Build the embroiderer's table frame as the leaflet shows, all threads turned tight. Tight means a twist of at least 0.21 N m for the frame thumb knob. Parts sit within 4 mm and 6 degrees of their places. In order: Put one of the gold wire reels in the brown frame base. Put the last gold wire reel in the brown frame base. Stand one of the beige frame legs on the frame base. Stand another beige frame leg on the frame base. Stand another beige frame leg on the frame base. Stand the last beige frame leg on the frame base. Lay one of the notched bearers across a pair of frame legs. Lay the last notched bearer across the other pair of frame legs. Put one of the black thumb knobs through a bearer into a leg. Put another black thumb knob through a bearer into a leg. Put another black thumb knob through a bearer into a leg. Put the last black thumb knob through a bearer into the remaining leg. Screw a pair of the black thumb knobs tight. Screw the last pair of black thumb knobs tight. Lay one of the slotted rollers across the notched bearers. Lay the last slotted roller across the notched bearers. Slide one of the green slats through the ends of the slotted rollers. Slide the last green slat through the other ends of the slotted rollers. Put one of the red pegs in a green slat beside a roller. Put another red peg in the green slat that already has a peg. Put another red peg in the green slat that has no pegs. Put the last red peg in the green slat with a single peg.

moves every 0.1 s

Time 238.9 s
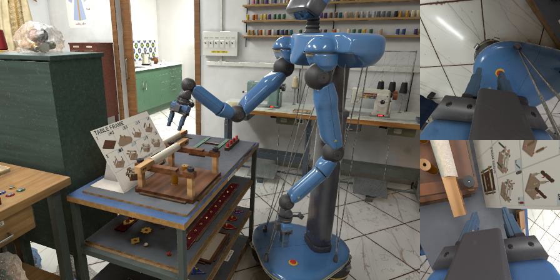C517 R446614659466593484411474538053e532601688 L586747598500600500488500599038e636627603

R494513558
R494514559500500500504
R494515559
R494515558
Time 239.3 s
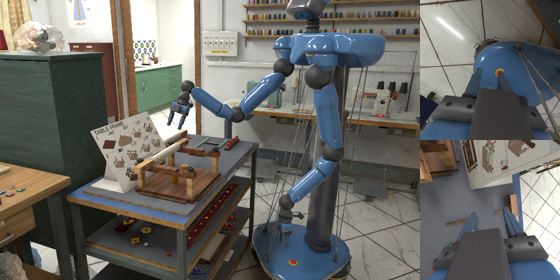C517 R444620685466593484411474538057e533605701 L586748598500600500488500599038e636627603

R494515558
R494516558
R494517558
R494517558500501500503
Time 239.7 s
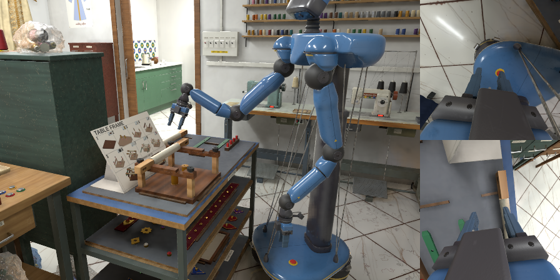C517 R441627711466593484411474538057e533605713 L586748598500600500488500599038e636627603

R494517557
R494518557501500500500
R494519557
R495520551
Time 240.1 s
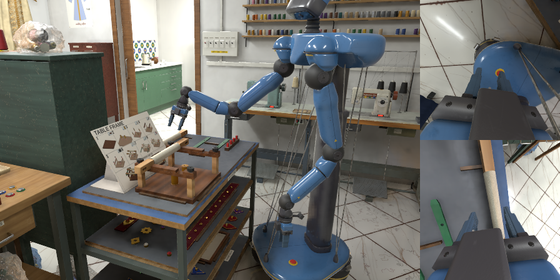C517 R438636737467593484411474538060e532602725 L586747598500600500488500599038e636627603

R495518543
R497516531
R498513518
R499508508
